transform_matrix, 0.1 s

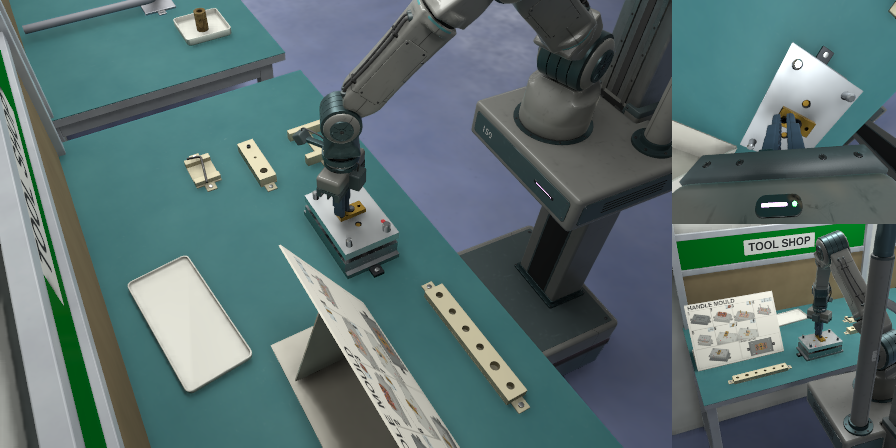R 556 0 94, 0 0 -100, -78 -62 0, 8. Base. Camera 885 725 943, -26 -61 -75, -91 41 -1
matrix: 0.620 -0.784 -0.003 0.556 -0.784 -0.620 0.004 0.000 -0.005 0.000 -1.000 0.094; gripper: 0.008
base: 0.000 0.000 0.000

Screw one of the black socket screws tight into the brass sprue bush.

matrix: 0.171 -0.985 -0.001 0.556 -0.985 -0.171 0.005 0.000 -0.005 0.000 -1.000 0.094; gripper: 0.000
